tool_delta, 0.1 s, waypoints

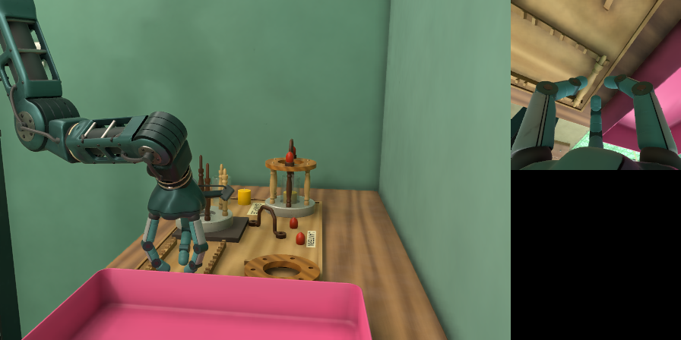R -132 330 764, 0 100 0, -14 0 -99, 31, tips 0 -24 152, 21 12 152, -21 12 152. Base. Camera 387, 0 21 98, 100 -1 0

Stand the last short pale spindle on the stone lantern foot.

R499499520500500500499t500501500i500500500m500500500 B500500500
